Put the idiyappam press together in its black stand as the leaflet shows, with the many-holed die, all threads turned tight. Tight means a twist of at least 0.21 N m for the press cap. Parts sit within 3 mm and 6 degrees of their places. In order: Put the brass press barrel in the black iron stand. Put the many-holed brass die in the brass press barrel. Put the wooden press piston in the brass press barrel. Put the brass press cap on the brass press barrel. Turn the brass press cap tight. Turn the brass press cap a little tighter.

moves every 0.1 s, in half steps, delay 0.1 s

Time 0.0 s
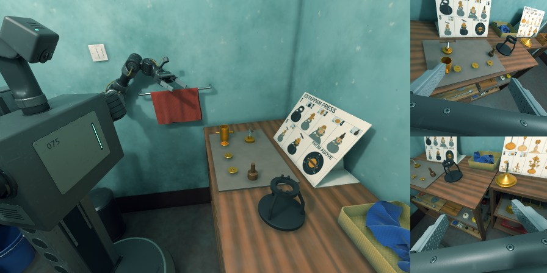C529 R466572242573547550560492420110e350546219 L461562499575547454454487412110e361571526

hold
R500498500 L500496500
R500490500e500490500 L500490500e500490500
R500478500e500478500 L500480500e500478500
R500468500e500466500 L500468500e500468500
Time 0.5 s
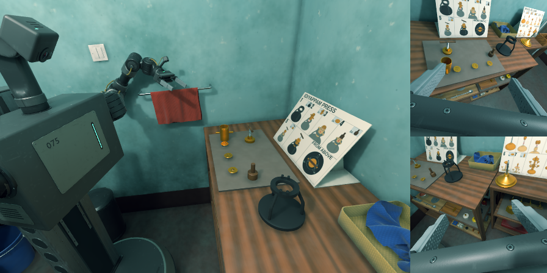C529 R466571242573547550560492420110e351546219 L461561499575547454454487412110e361570526

R500460500e500460500 L500458500e500460500
R500450500e500458500 L500450500e503454501
R500446500e502458499 L500448500e503452501
R500450500e502456499 L500450500e501452502
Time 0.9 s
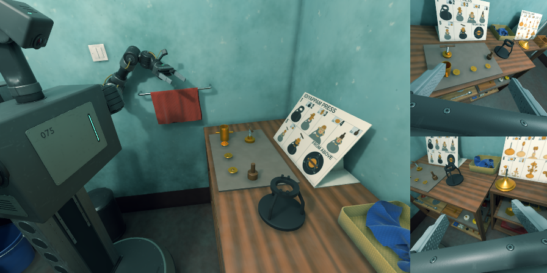C529 R466562242573547550560492420110e351538219 L461551499575547454454487412110e361562527

R500456500e500458500 L500456500e500456500
R500460500e500460500 L500460500e500460500
R500462500e500460500 L500462500e500462500
R500460500e500460500 L500460500e500460500
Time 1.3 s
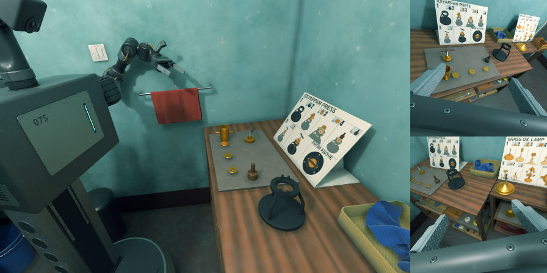C529 R466552242573547550560492420110e351530219 L461542499575547454454487412110e361552527

R500460500e500460500 L500460500e500460500
R500460500e500460500 L500460500e500460500
R500462500e500460500 L500462500e500462500
R500460500e500460500 L500462500e499460498
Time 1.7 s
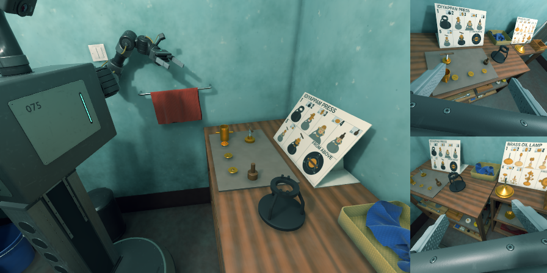C529 R466544242573547550560492420110e351521219 L461534499575547454454487412110e361544527

R500456500e500456500 L500456500e500456500
R500456500e500454500 L500456500e500456500
R500454500e500454500 L500454500e500454500
R500456500e500454500 L500456500e500456500
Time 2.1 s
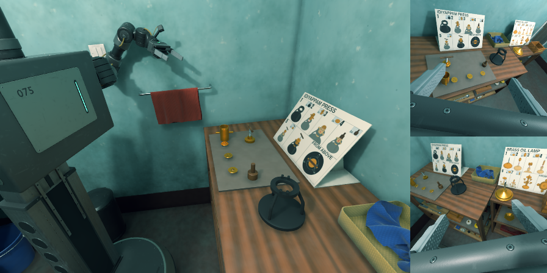C529 R466535242573547550560492420110e351512219 L461525499575547454454487412110e361535527

R500454500e500454500 L500454500e500454500
R500454500e500454500 L500454500e500454500
R500454500e500454500 L500454500e500454500
R500456500e500454500 L500456500e500456500
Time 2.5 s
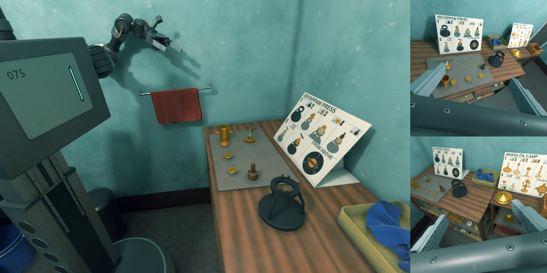C529 R466526242573547550560492420110e351503219 L461515499575547454454487412110e361526527

R500458500e498454501 L500458500e497458499
R500464500e498460501 L500464500e497464499
R500474500e498468501 L500474500e497470497
R500484500e499478498 L500484500e497482499
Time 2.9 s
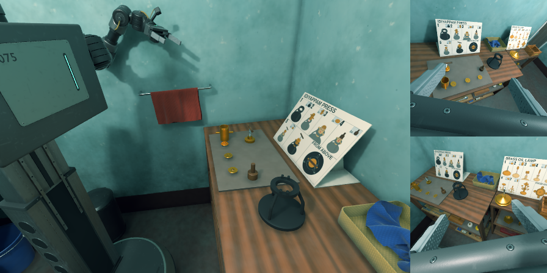C529 R466518242573547550560492420110e351494219 L461508499575547454454487412110e361517527

hold
hold
hold
hold
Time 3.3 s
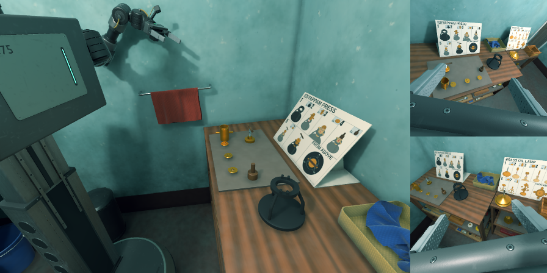C529 R466517242573547550560492420110e351491219 L461506499575547454454487412110e361515526

hold
B503500498
B514500493
B530500486
B543499480
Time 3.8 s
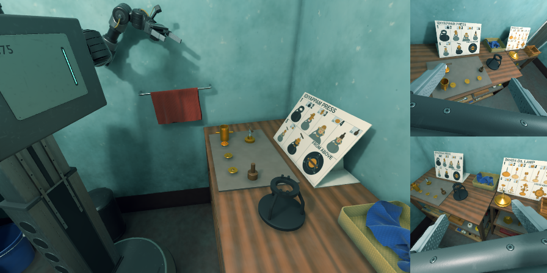C529 R465516241573547549559492420110e352491219 L462506498575547454454487412110e364515526

B551499476
R513506494 B552499476
B547499479
B535499483
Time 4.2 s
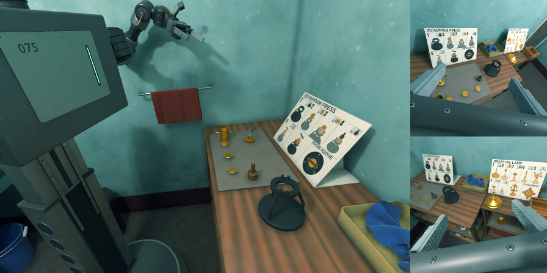C529 R479517230576547544554493416110e361491216 L493507486572548449448487415110e394515521

B518500492
hold
hold
R493496505
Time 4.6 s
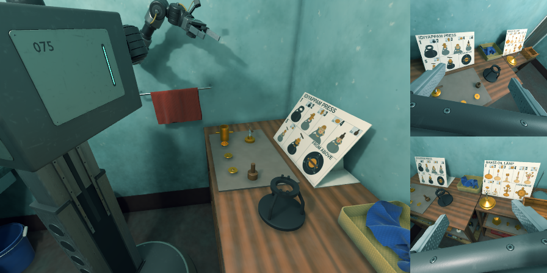C529 R483517224577547542551493414110e365491214 L505507480570548447445487417110e408515518

hold
hold
hold
hold
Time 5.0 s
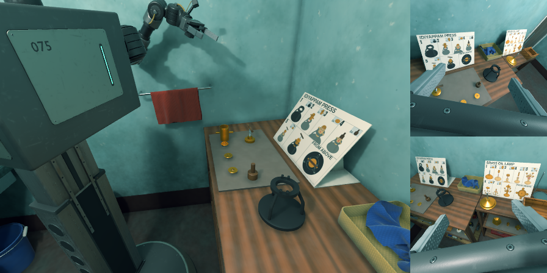C529 R482517225578547542551492414110e365491214 L504506480570547447445487417110e408515518

hold
hold
hold
L508502492499498503470
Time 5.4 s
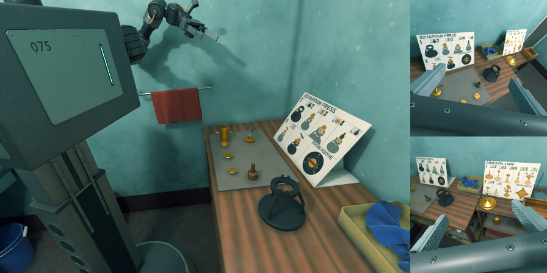C529 R482516225578547542551492414110e365491214 L504506480570547447445487417110e408515518

L512502482501496506500
L517504469500492511500
L526508458501488517500
L537520445501482522500e554454514
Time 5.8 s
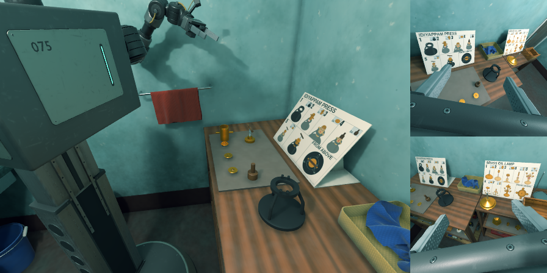C529 R482517225578547542551492414110e365491214 L506507477570550449449485416085e411513519

L548534434500476526500e568438512
L550560435500470530500
L550580444500468530500e596446504
L541604465502464530500e589454499
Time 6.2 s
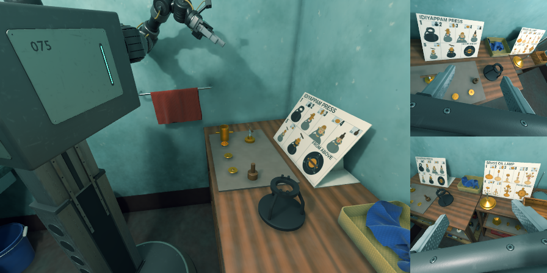C529 R482517225578547542551492414110e365491214 L515514465567563460467477408080e425502522

L529616485502462530500e574454494
L514600503503468523500e542444491
L505574511503476516500e515432489
L499558513503480512500e510432487
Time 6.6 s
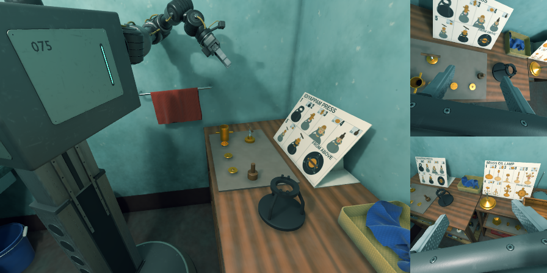C529 R482517225578547542551492414110e365491214 L522536460560576477495475403080e440492521

L499554513502480510500e520450487
L499566518503478512500e535482491
L499592529505468515500
L496616541507460517500
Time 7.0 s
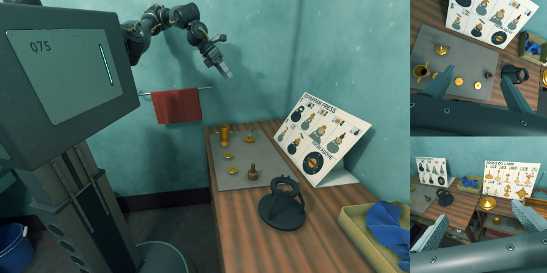C529 R482517225578547542551492414110e365491214 L522548463556582487511477403080e445482519

L491624550509456516500
L485624552511452515500
L482618554512452512500
L481618556513452510500
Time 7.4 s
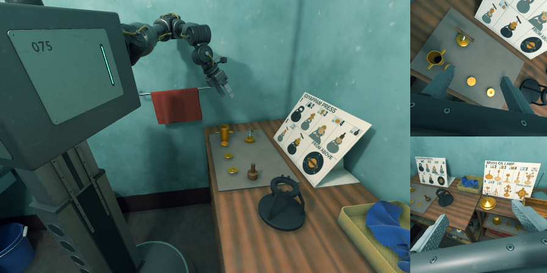C529 R482517225578547542551492414110e365491214 L520573472547588507542484411080e460494518

L478616560514452507500
L477610558515454504500
L480598554516460502500
L481586547515464500500
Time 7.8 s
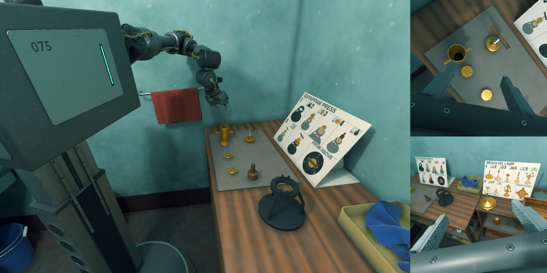C529 R482517225578547542551492414110e365491214 L516596483536589529570494429080e469512515

L484568539513472499500e521550482
L487552530510478498500e518532486
L494532520506486499500e513518490
L495520513504492500500e508514492
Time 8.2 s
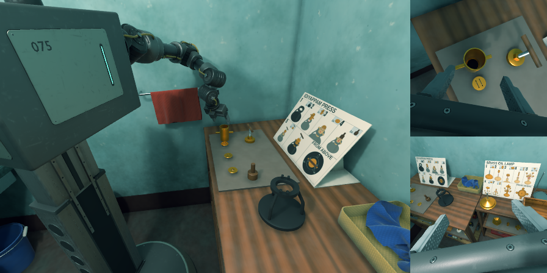C529 R482517225578547542551492414110e365491214 L513611491529585543584499445080e473524511

L499508507502496499500
hold
L500500500
hold
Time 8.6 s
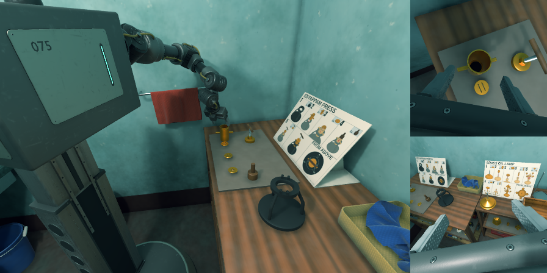C529 R482517225578547542551492414110e365491214 L512614493528584546586500449080e474525510

hold
L502508504
L507518510
L511532521
L515546529
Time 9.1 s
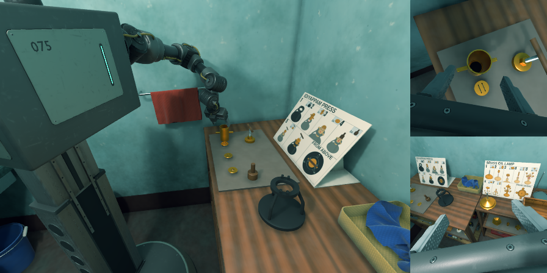C529 R482517225578547542551492414110e365491214 L513616494528584546586500448080e474526510

L515550530
L514546527
L511532519
L507518510
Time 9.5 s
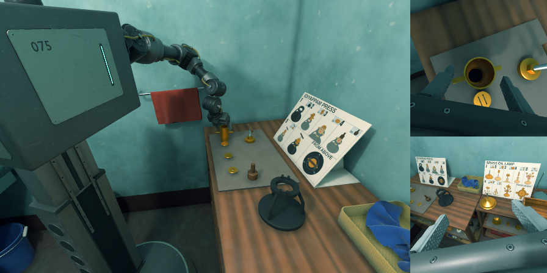C529 R482517225578547542551492414110e365491214 L516626500527584546586500449080e472527511

hold
hold
hold
hold
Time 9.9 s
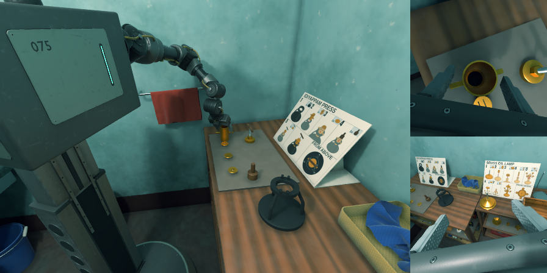C529 R482517225578547542551492414110e365491214 L517628501528584546586500448080e472527511

L501500502500500500460
L500500500500500500460
L500500500500500500460
L500500500500500500460
L500500500500500500460
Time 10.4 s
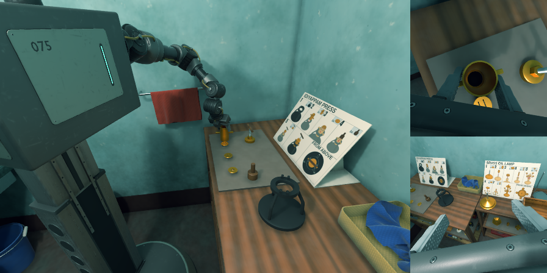C529 R482517225578547542551492414110e365491214 L517628501528584546586500448051e472527511

L498500501500500500490
L498500501500500500490
L498494501500500500490
L500484500
L503466497499506503500
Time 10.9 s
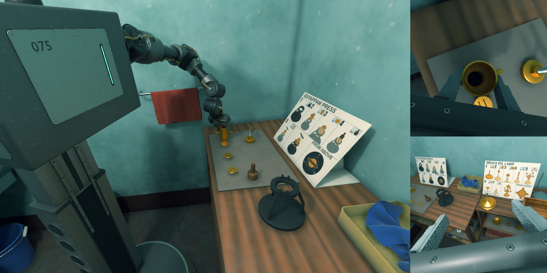C529 R482517225578547542551492414110e365491214 L517627501527585546586500448051e472527511

L503450488496516506500
L508434473496526511500
L513428455495534513500
L523428431493544514500
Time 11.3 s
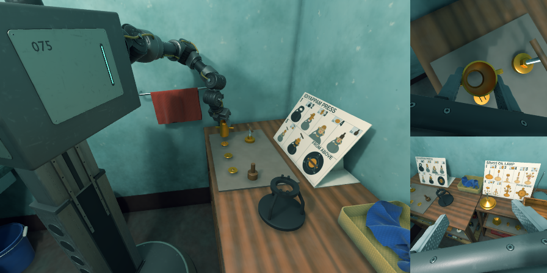C529 R482517225578547542551492414110e365491214 L518617497528587540578503437051e471520513

L528430414491550515500
L533436401491554515500
L535444394490556513500
L536452391491556508500
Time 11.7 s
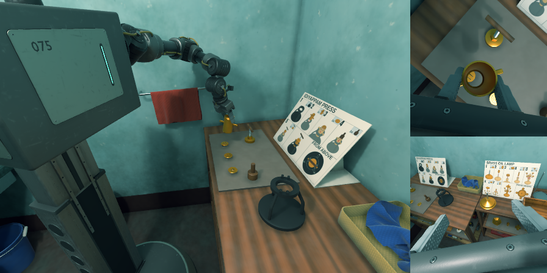C529 R482517225578547542551492414110e365491214 L524604480530593524550506414051e473518512

L536454386490556507500e545514474
L537458384490556502500e552502469
L539462385491556500500e556490467
L536466382492556497500e558490462
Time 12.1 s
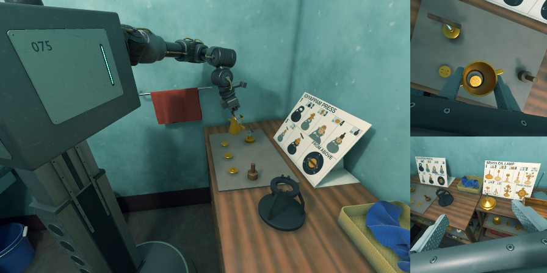C529 R482517225578547542551492414110e365491214 L531595456532595505512501401051e482521507

L536466382491556495500e555486461
L536468382491556493500e552486460
L537470384492556491500e549498457
L535474385493556488500e546512454
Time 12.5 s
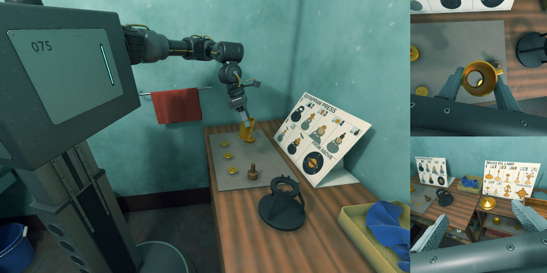C529 R482517225578547542551492414110e365491214 L539589432533593486472496404051e494518499

L537476384492554486500e543516453
L535480389491550484500e539514455
L531480401493544483500e534514457
L524486420494536485500e525516463
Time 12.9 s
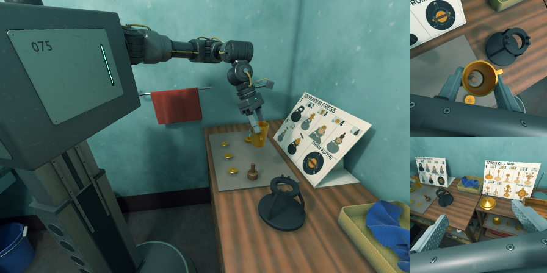C529 R482517225578547542551492414110e365491214 L547585407534588467435497424051e505522487

L520490435494528487500e519520468
L511494456496520491500
L507494471497512493500
L505496487498506496500
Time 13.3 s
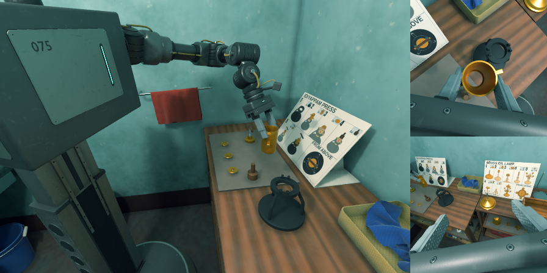C529 R482517225578547542551492414110e365491214 L550584397534585460424499435051e508525483

hold
hold
hold
L500498489
L501502473
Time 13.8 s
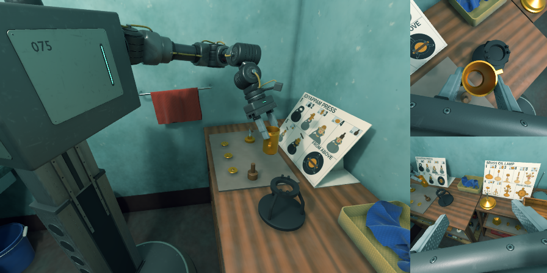C529 R482517225578547542551492414110e365491214 L551584396534585459423500436051e508525481

L505506452
L511510434
L512512423499498498500
L512514416
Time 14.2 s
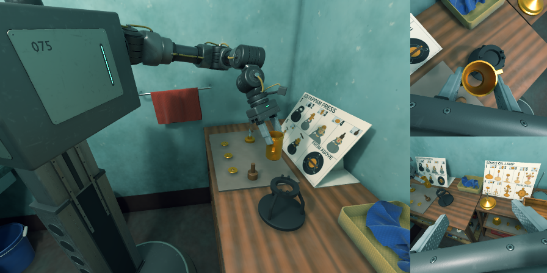C529 R482517225578547542551492414110e365491214 L552586387534585459423500436051e513528474

L509516420500498500500
L507520431
L505530452
L503540472
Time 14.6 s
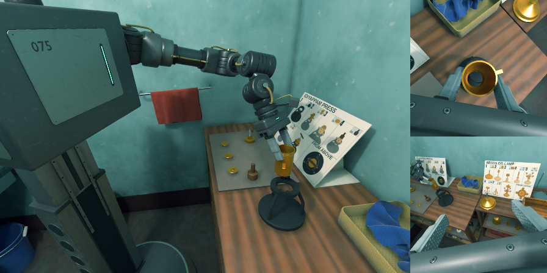C529 R482517225578547542551492414110e365491214 L555590370535585460424500435051e519532458

L500548491
L497552499
L497554503
L499550503
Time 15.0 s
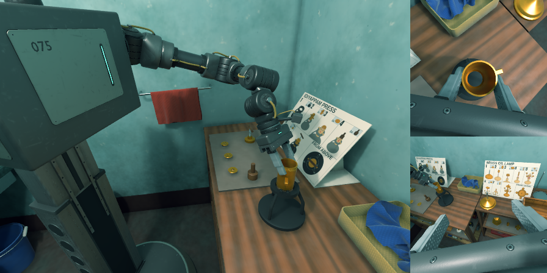C529 R482517225578547542551492414110e365491214 L555600367535585460424500435051e518538455

L498542501
L498530501
L496518502
L498514501
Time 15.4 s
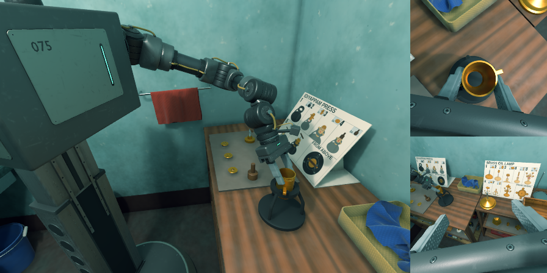C529 R482517225578547542551492414110e365491214 L556609367535585459424500435051e516543455

hold
L498504501500498500500
hold
hold
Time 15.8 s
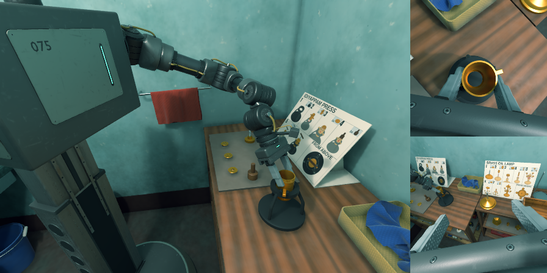C529 R482517225578547542551492414110e365491214 L556610367535584459424500435051e515544455

L498506501501498502519
hold
hold
hold
hold
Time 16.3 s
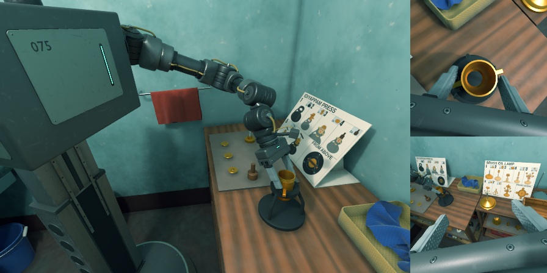C529 R482517225578547542551492414110e365491214 L555611367535585460424500435070e515544455

L498492501
L500482500
L501464502
L498454505500498500500
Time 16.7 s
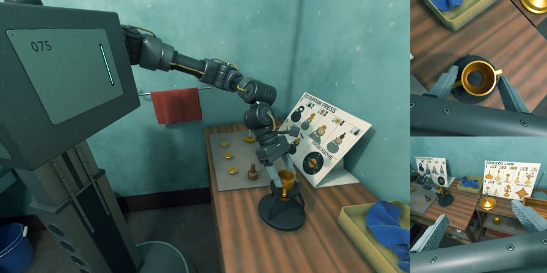C529 R482517225578547542551492414110e365491214 L555608367535585460424500435070e516543455

L488456532501488502500
L476470565502476504500
L467488595503466503500
L460508613505460502500e476488565
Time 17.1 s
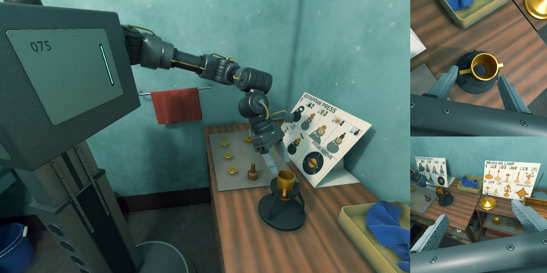C529 R482517224578547542551492414110e365491214 L552600375538585464432499426070e516539460

L455522622508456499500e472492562
L455526622509454496500
L454530620509454496500
L455534618506456498500e475488548
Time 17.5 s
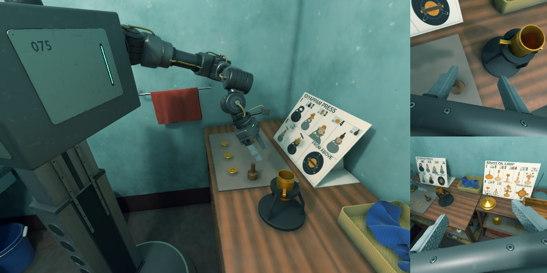C529 R482517225578547542551492414110e365491214 L543604400548586482458504409070e510537473

L453540618502458504500e468480557
L452540617498458512500e460484563
L450544611498460525500
L450546602498462536500
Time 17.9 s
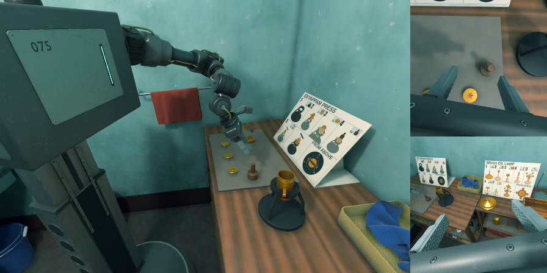C529 R482517225578547542551492414110e365491214 L533612424547588497487503401070e503534485

L451550598496464541500
L454548590495466539500
L458548579494468535500
L463546566495470533500
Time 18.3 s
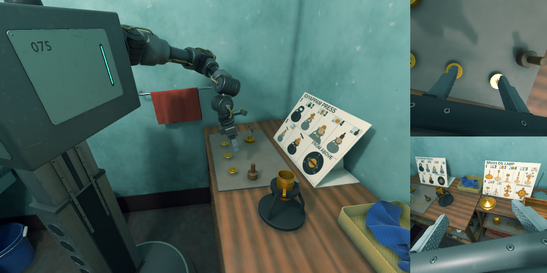C529 R482517225578547542551492414110e365491214 L523622443521598503513500401070e494531495

L470542552494476527500
L477536538496482521500
L487526525496488515500
L491516515498492510500
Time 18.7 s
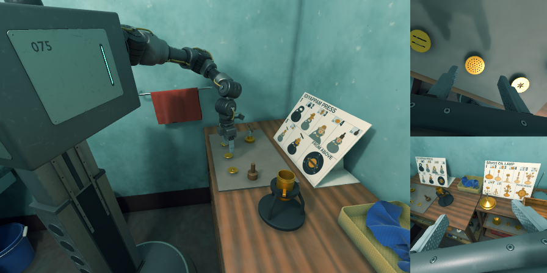C529 R482517225578547542551492414110e365491214 L518631453503600501528500404070e490531499

L496508506
hold
L500500500
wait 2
L500508500500500500486
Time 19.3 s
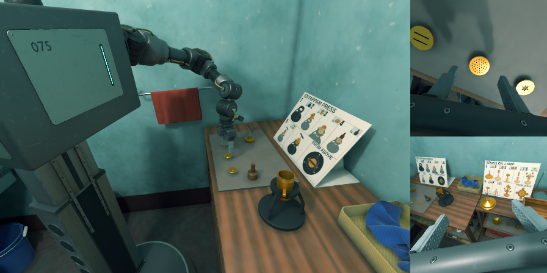C529 R482517225578547542551492414110e365491214 L517632455500600500531500405070e489532499

L500516500
L501528502
L501536502
L501536502
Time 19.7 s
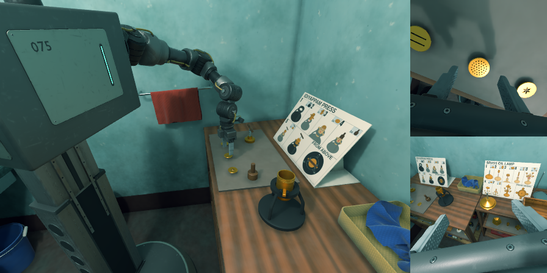C529 R482517225578547542551492414110e365491214 L517635455500600500531500405070e490533498

L500530500
L500522500
L500512500
L500504500
